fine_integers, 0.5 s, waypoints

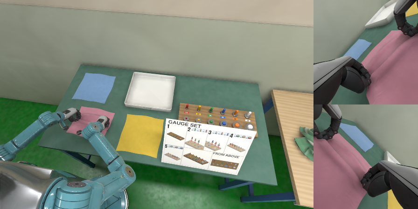R 454 -90 852, 1 0 -100, 100 -1 1, 0, tips 15 51 117, 21 56 123, 4 55 122. L 479 109 854, 2 0 -100, -98 18 -2, 0, tips 17 -45 120, 22 -58 124, 4 -58 123. Base. Camera 81 -500 1834, 51 9 -86, 15 -99 -2
45408,-9039,85239,22262,22089,193,0,1490,5125,11744,2127,5581,12269,386,5499,12173,47939,10904,85391,-20079,24017,-199,0,1732,-4504,12018,2176,-5802,12400,395,-5827,12285,0,0,0

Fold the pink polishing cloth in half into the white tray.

45427,-8976,85061,22277,22114,157,0,1545,4318,12471,2112,5366,12584,393,5045,12563,47853,10988,85057,-20113,24040,-113,0,1917,-6921,10736,1942,-3602,11434,417,-4846,11917,2,-12,1
